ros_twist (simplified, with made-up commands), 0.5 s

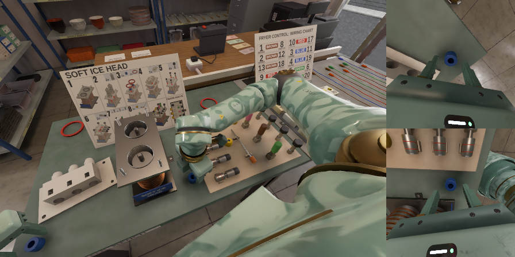R 320 -152 59, 0 0 -100, -100 -6 0, 57. L 400 309 34, 1 0 -100, -31 95 0, 57. Base. Camera 150 -42 517, 54 -35 -76, -54 -84 0

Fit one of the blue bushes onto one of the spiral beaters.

right_twist: {linear: {x: 0.000, y: 0.000, z: 0.000}, angular: {x: 0.00, y: 0.00, z: 0.00}}
right_gripper: {position: 0.057}
left_twist: {linear: {x: 0.001, y: -0.001, z: -0.035}, angular: {x: 0.00, y: 0.00, z: 0.00}}
left_gripper: {position: 0.057}
cmd_vel: {linear: {x: 0.000, y: 0.000}, angular: {z: 0.000}}
